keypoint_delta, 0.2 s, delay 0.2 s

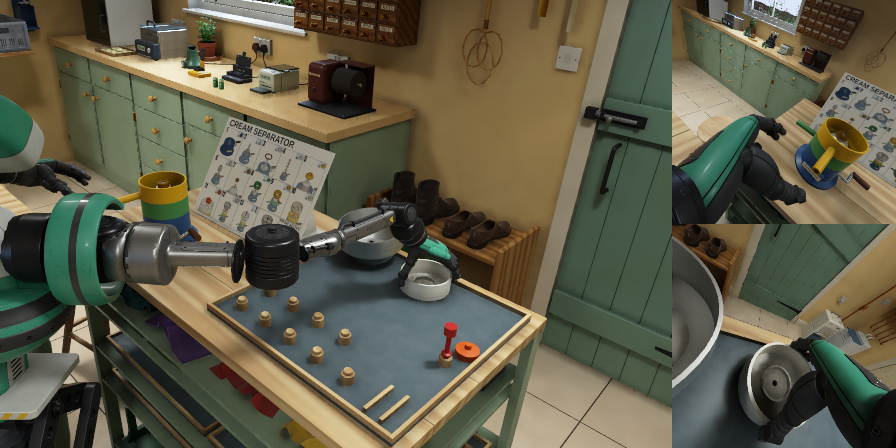R 245 701 1113, 0 100 1, 91 -1 40, 96, tips 16 -18 119, 21 116 118, 4 112 121, -12 109 120, -28 107 101. L -607 566 1257, 81 58 11, 14 -1 -99, 86, tips 15 4 124, 24 -97 125, 6 -97 126, -10 -41 66, -22 -39 60. Base. Camera 738, 2 45 89, 100 -5 0

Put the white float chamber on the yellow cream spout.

R500486500t499510503i499487505m500496501r500500500l500500499 L500500500501500496500500505t500501500m500500500r500500500l500500500 B500500500
